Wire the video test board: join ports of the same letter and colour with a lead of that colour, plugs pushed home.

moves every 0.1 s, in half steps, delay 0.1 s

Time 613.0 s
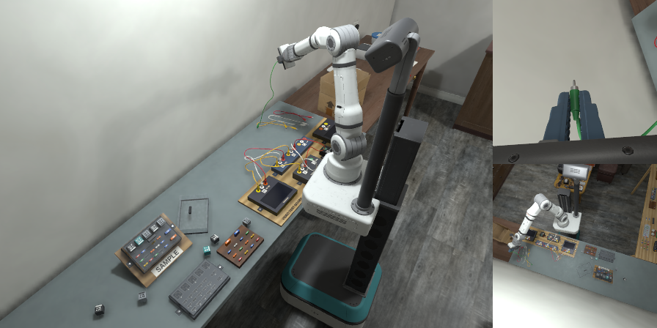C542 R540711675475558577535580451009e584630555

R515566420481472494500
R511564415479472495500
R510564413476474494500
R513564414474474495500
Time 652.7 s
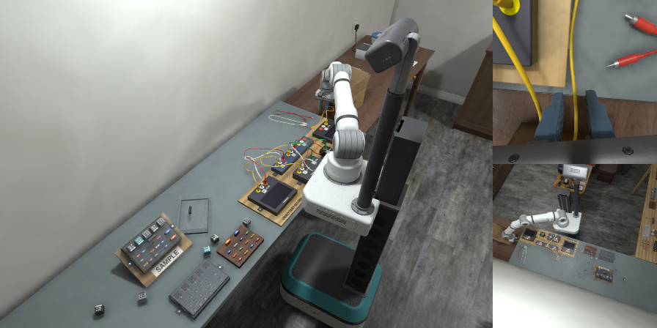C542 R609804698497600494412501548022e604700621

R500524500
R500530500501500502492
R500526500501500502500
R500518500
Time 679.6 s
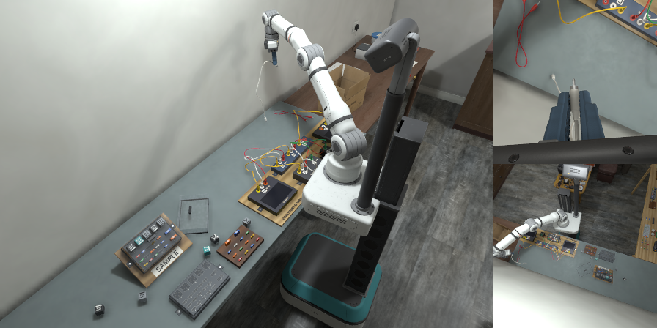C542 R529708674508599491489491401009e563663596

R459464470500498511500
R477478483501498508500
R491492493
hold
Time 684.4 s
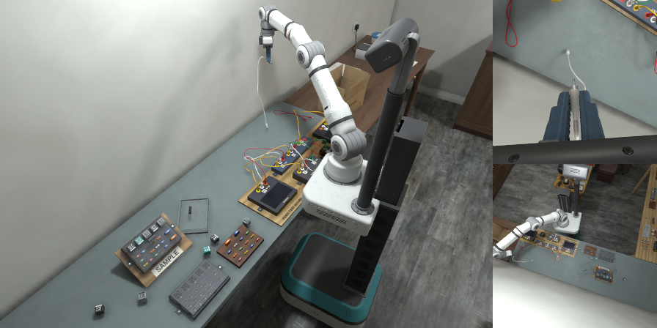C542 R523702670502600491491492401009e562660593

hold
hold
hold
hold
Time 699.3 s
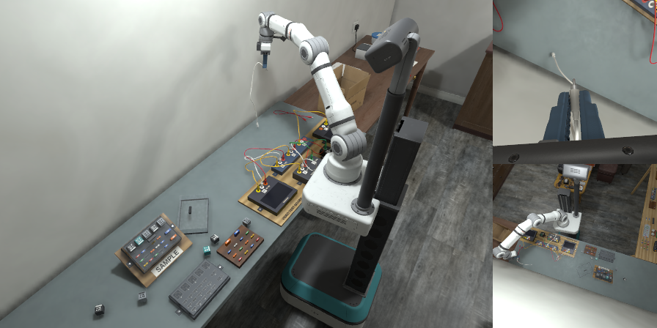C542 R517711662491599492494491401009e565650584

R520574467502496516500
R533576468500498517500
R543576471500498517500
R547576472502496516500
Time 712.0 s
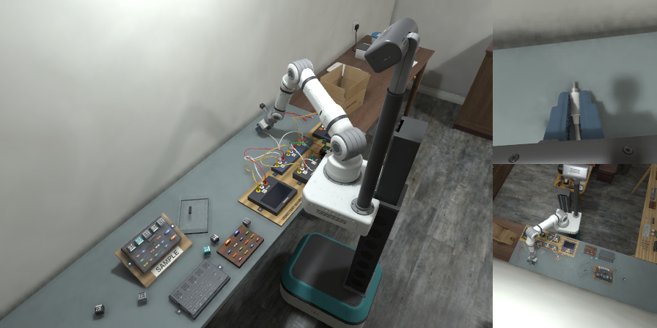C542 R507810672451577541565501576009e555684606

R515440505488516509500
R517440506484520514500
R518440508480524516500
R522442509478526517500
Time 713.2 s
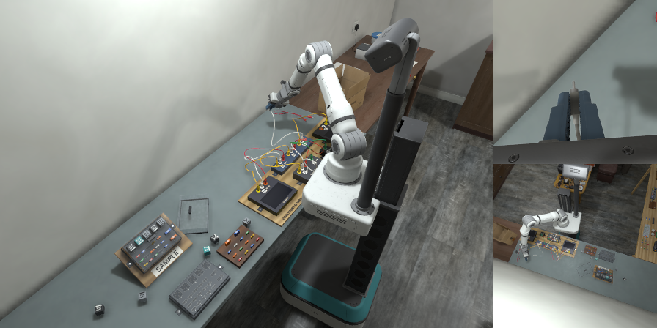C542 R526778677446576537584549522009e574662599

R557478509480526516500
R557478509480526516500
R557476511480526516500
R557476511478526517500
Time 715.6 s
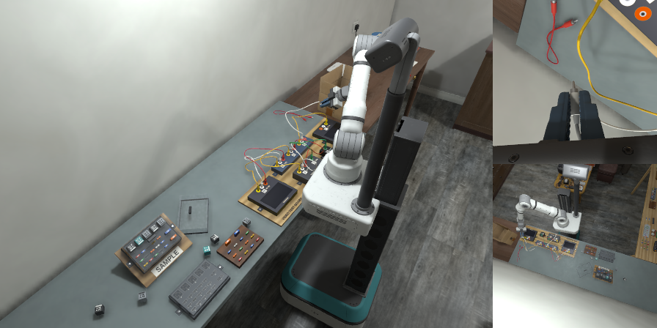C542 R600772665438566542486544411009e620655593

R537530473478526517500
R526538479478526517500
R516548486480526516500
R507556491480526516500
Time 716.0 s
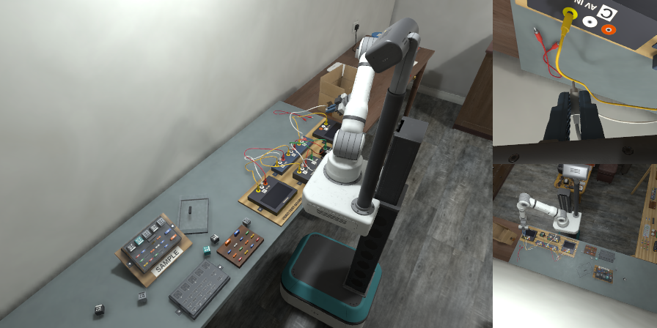C542 R606780661438565544464527411009e626660595

R499558498480526516500
R495556504480526516500
R490552508480524514500
R488544513483522513500
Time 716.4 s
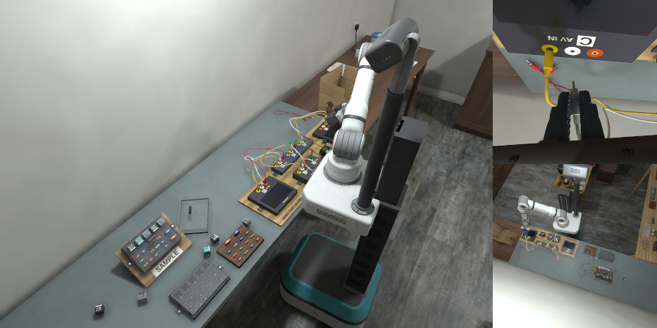C542 R605792661439565546445508417009e628669601

R490530514488516509500
R493518509493510505500
R495508504497504503500
hold
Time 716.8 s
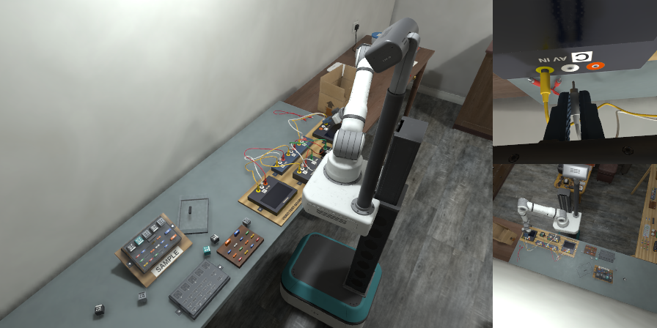C542 R604797663440565547438500421009e627673605

hold
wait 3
R503502501
R504508500
R504510500
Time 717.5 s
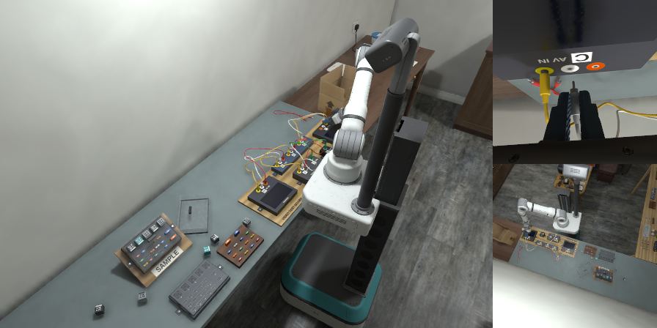C542 R604797664440564547438500421009e627674605

R504508500
R503506501
R500510500
R500512500
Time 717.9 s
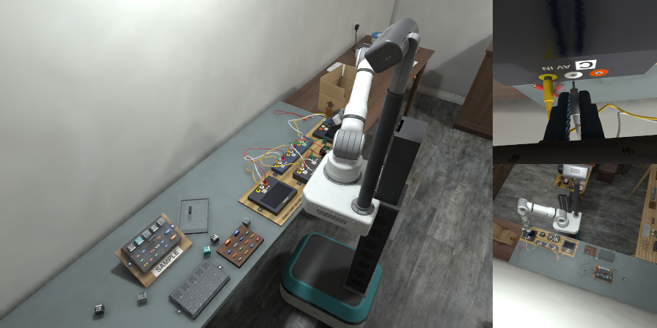C542 R605799664440564547438500421009e628675606

R500512500
R500510500500502500500
R499512498
R500516500
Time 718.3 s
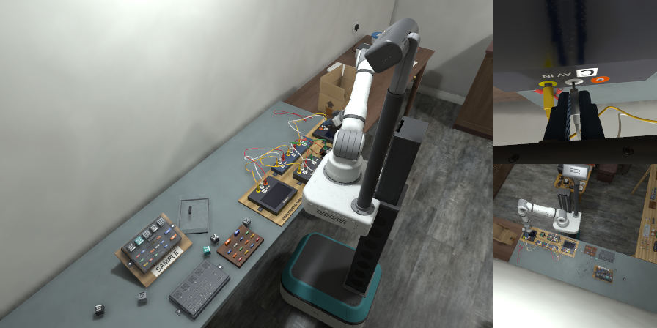C542 R605801664440564548438500422009e628677606

R500520500
R500520500
R498526501
R499528503
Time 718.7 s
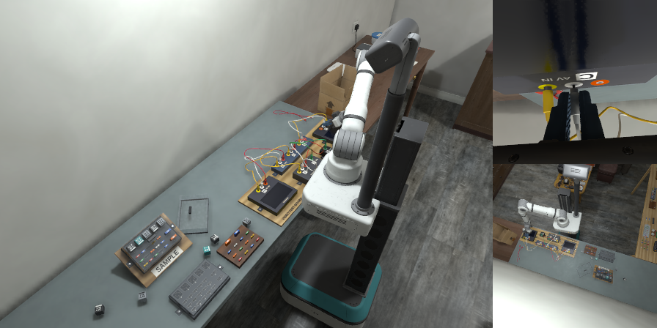C542 R605802664439562548438500422009e629678607

R499528503
hold
hold
hold
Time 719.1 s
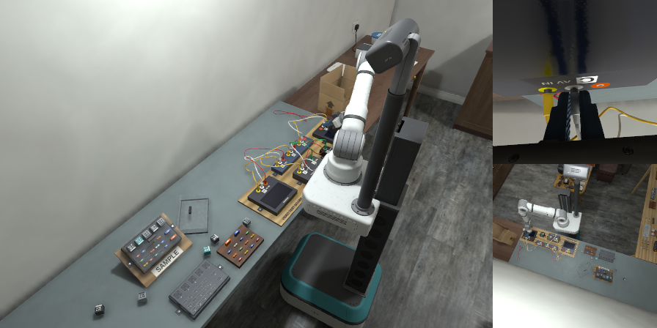C542 R605803664438562548438500421009e629679607

R498526501
R498528501
R498532501
R498532501
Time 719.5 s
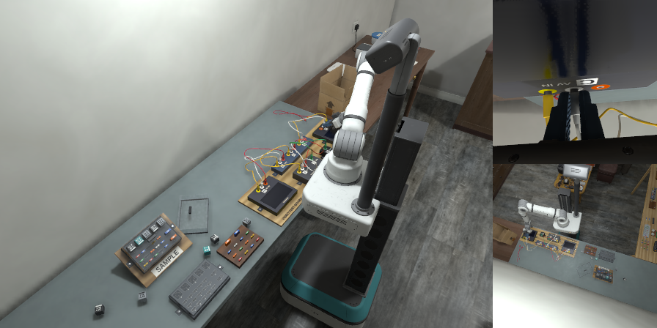C542 R605803664438562549438500421009e629680608

R498534501
hold
hold
R500518500
R500504500493500494510
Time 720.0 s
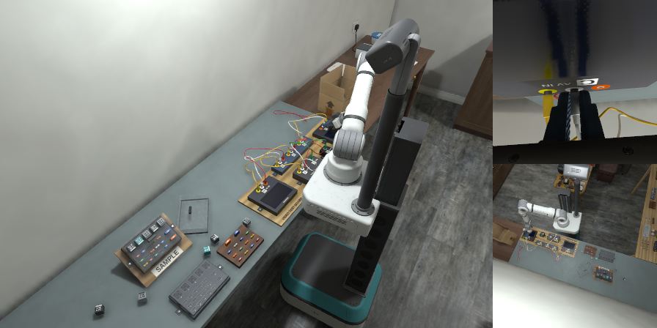C542 R605803664438561549438500421009e629679607

R502500499493500494509
hold
hold
R500498500
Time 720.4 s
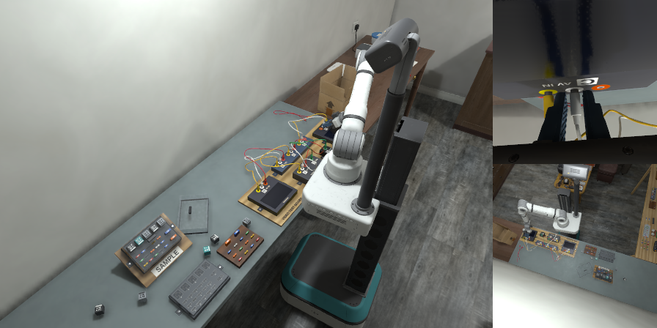C542 R605803664440564547438499422018e629678607

R505494496
R511488489
R522476483
R528466479501500497500
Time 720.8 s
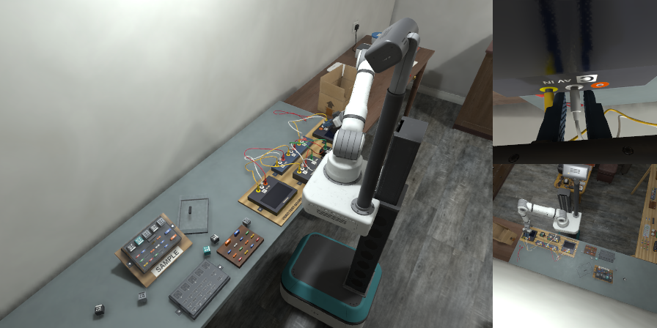C542 R607801662440565547438500421018e630675605

R527458481503498490500
R520458486504498483500
R509458497505496474500
R500458504505494468517
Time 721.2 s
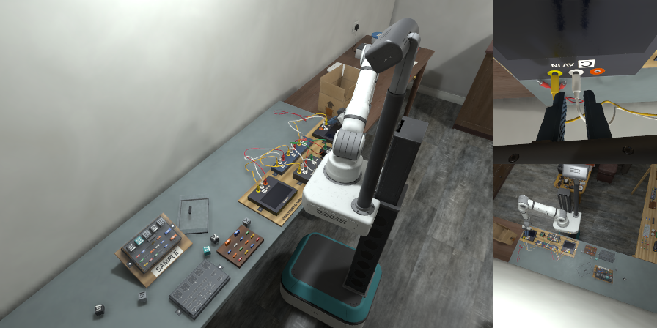C542 R612792659446569548439507421018e628664598

R495458508507494467500
R495460508507494467500
R496460508506494466500
R495458510506494466500
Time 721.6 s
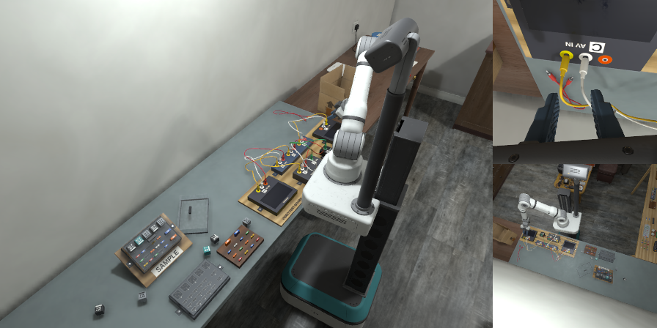C542 R611783660462578550447525419035e619653591

R493460511506494466500
R493462515505492466500
R489472521503492467500
R485482529502492465500
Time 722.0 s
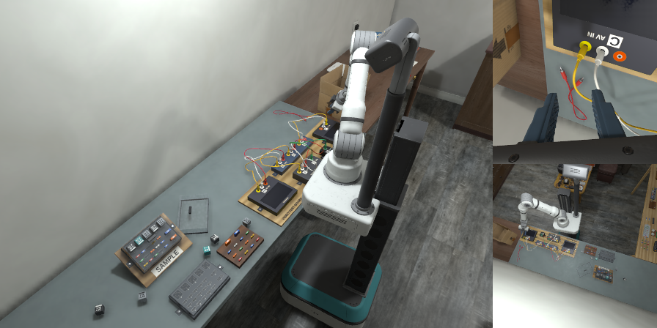C542 R610774663480583551460541418035e609646586

R482492537502490465500
R479496542500490466500
R478500544498490467500
R477500547498492467500
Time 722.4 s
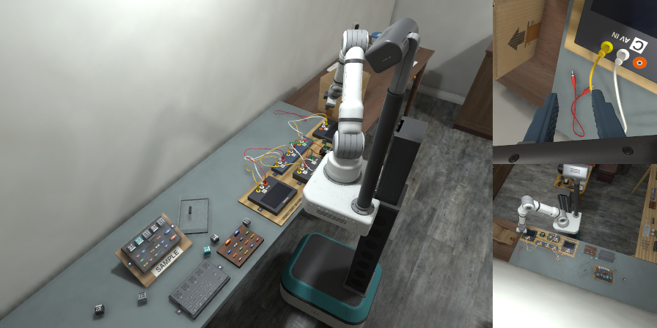C542 R606773671498586551477549416035e601647588

R476500550497492465500
R474498550496492465500
R473498553494494466500
R473500553494496466500
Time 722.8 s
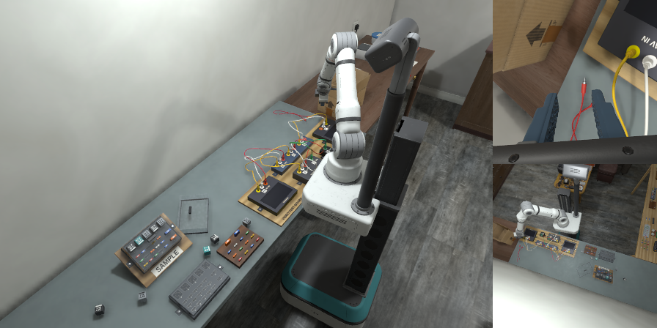C542 R600773682517585549496550414035e591653594

R475504552491498465500
R476508550491500465500
R477520543488502468500
R484532536485504471500
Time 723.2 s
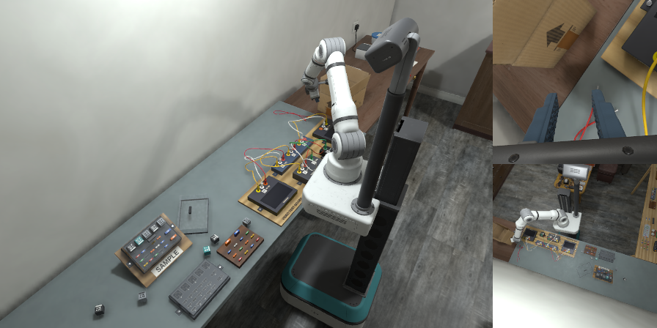C542 R595774693539581543509543410035e582664603

R488544530481504473500
R491550527479506474500
R493556522478510476500
R494558517479510478500
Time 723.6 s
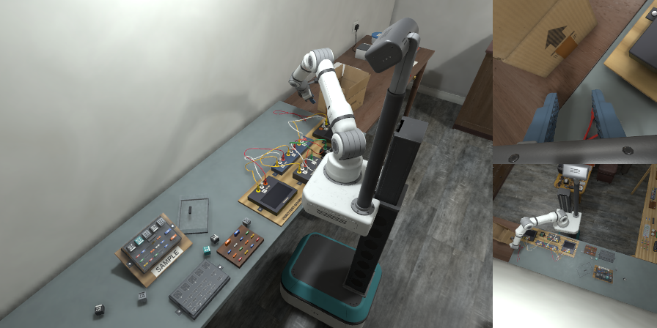C542 R592782698554578531512530405035e576678610

R495558510478510481500
R498558505477512483500
R501556502479514489500
R500548500482512492500
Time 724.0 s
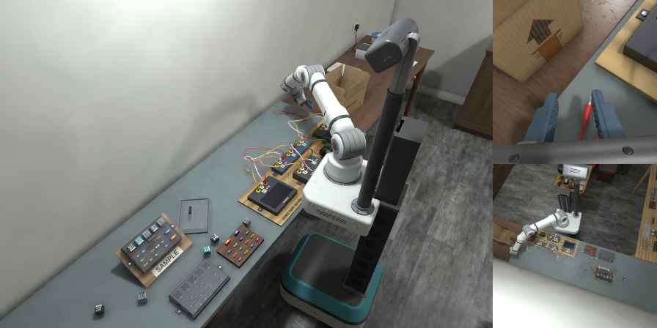C542 R591797701568573510505509401035e571708619

R500534500487508494500
R500522500492506496500
hold
R502502499
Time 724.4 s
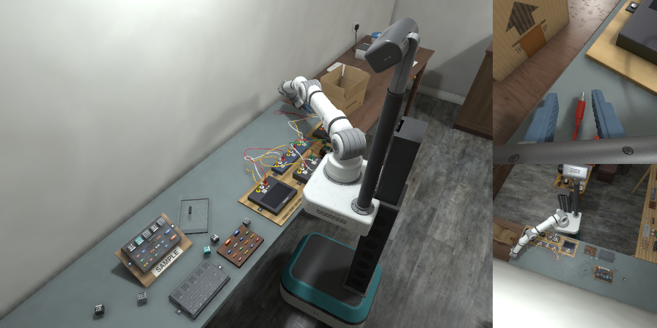C542 R591803701571571500500500400035e570721621

hold
hold
R500508500500498500489
R502520499
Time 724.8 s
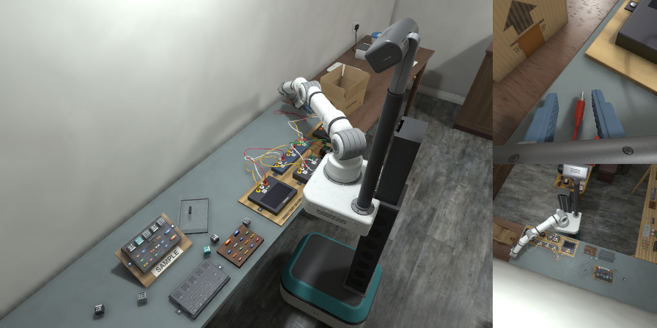C542 R591804701571571500499500400035e570721621

R503530497500498500500
R504534499
R502532499
R500526500
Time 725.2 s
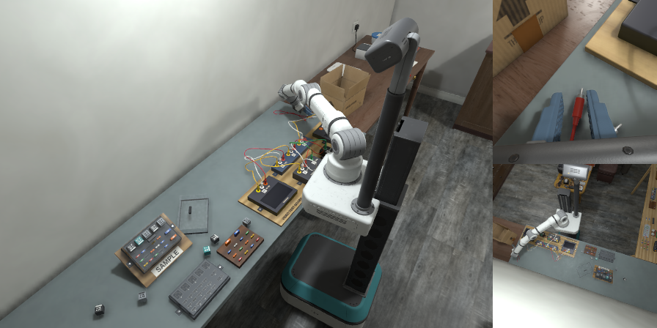C542 R592810701571571500501500400024e571727621

R499520498
R500512500
R500506500
hold
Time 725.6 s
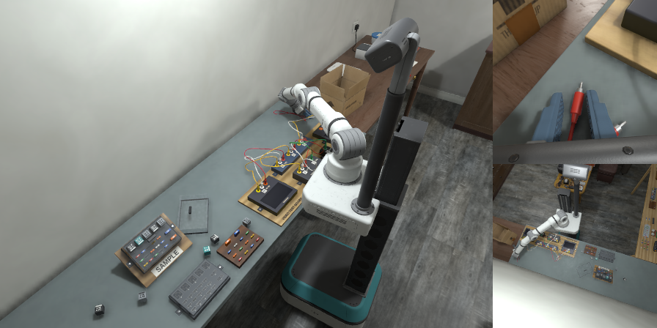C542 R591814700571570500501500400024e570730620

hold
R500504500500500500476
hold
hold
hold
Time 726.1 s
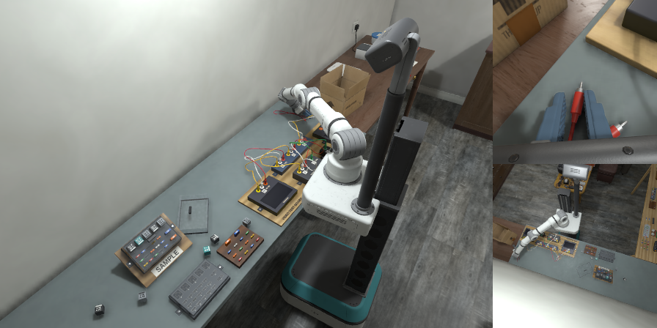C542 R591814701571570501501501400011e570730620

hold
hold
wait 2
R501494497499500503500
R499480498
